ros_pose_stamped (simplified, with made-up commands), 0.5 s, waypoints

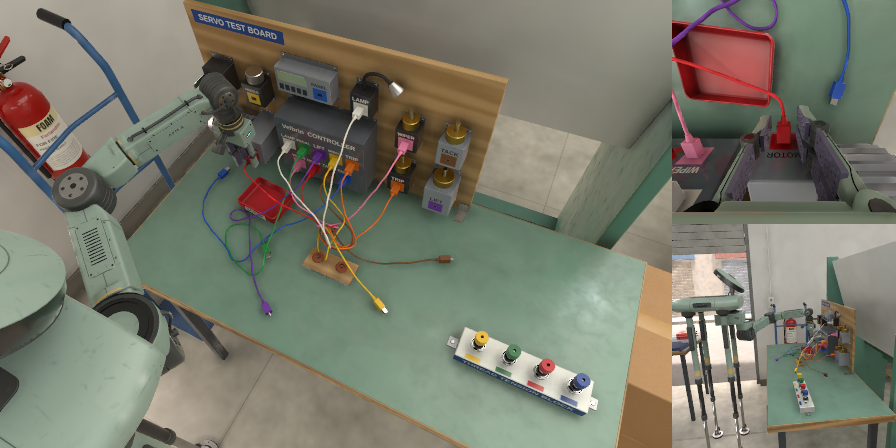R 784 176 86, 8 1 -100, 0 100 1, 32. Base. Camera 160 -480 1008, 48 30 -83, 45 -89 -6
pose: {position: {x: 0.7838, y: 0.1764, z: 0.0857}, orientation: {x: 0.001, y: 0.999, z: 0.003, w: 0.042}}
gripper: {position: 0.0321}
base: {forward: 0.0000, left: 0.0000, turn_left: 0.000}

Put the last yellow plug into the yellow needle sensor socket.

pose: {position: {x: 0.7371, y: 0.1632, z: 0.1268}, orientation: {x: 0.042, y: 0.998, z: -0.001, w: 0.043}}
